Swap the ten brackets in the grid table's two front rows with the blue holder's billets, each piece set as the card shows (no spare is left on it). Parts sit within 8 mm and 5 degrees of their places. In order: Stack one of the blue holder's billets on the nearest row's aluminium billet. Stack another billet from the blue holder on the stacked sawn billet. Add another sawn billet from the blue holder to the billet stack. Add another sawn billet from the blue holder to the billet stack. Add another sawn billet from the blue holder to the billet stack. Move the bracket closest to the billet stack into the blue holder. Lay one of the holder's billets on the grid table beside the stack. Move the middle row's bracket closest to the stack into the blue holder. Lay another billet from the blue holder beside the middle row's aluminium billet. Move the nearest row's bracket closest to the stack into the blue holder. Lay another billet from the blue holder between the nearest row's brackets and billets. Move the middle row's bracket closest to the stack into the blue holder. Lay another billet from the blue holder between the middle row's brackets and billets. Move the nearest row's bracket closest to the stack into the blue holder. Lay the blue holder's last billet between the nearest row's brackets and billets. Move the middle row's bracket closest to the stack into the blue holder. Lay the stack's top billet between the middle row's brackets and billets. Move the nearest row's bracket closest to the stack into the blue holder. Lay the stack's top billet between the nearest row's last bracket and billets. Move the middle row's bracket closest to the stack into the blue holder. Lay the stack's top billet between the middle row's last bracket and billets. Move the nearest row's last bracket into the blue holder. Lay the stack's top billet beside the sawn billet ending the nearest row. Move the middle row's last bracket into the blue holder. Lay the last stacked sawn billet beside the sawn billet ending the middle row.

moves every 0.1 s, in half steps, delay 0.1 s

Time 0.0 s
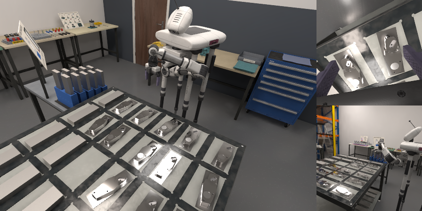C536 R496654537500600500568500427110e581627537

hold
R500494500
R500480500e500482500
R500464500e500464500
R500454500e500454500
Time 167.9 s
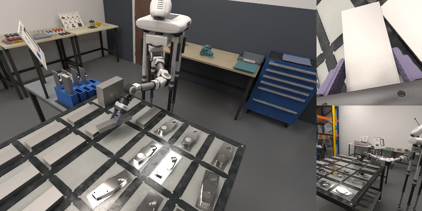C536 R443689455461571441440529574075e519660562

R544516460512472522500
R544516460512474522500
R540514466511478519500
R531508472509482516500
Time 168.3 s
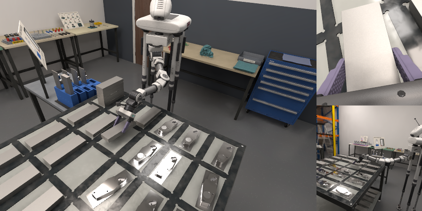C536 R453694446462571441422510562075e515662562

R522502481505488511500
R512496489503492507500
hold
hold
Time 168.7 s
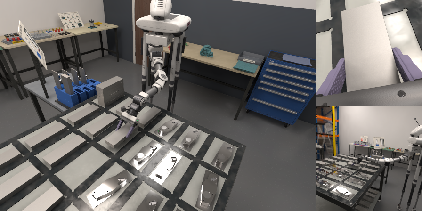C536 R457697442462571440417502555075e512661561

hold
R503490502
hold
R503490502
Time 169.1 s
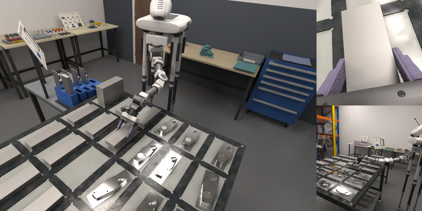C536 R457696442462571440417502556075e513661561

R502488501499500502500
hold
hold
hold
R501506503
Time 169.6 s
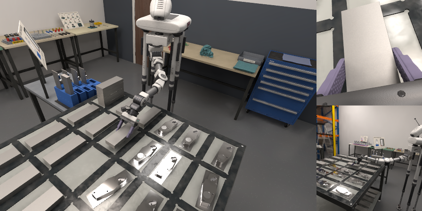C536 R457696442462571440417502555075e513661561

R501520503
R501526503
R501520503
R502510504
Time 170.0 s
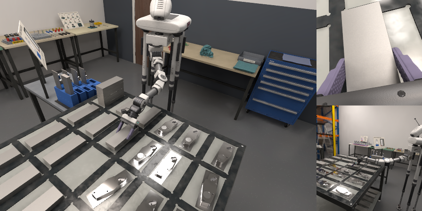C536 R457702442462571440417502556075e512664562

R505500503
R508494503
R508500503500500500513
R506498502
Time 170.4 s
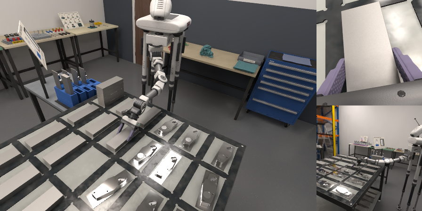C536 R458704442462571440417502556075e512664562

hold
hold
hold
hold
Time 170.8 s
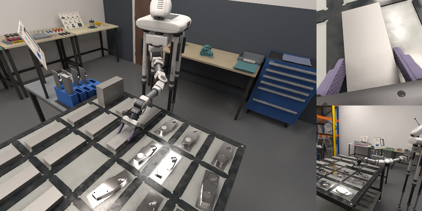C536 R458703443461570440417502556088e513664562

hold
hold
hold
hold
hold
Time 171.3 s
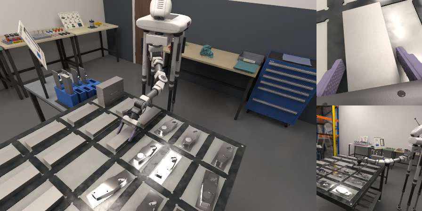C536 R458703443462571440417502556088e513665562

hold
R499504502
R497506501
hold
hold
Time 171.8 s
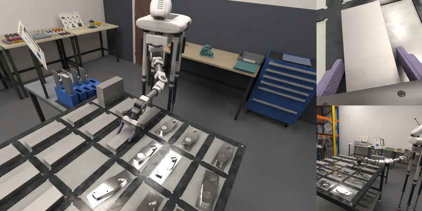C536 R458704443462571440417502556088e513665562

hold
R500490500
R500476500
R503460502
R508452510
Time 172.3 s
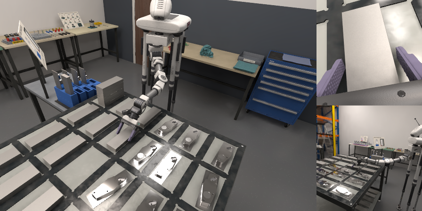C536 R458701443462571440417502555088e514663562

R519460532500502500500
R531472557500504500503e583524524
R544480578500506500500e598536537
R549482591502508501500e602538549
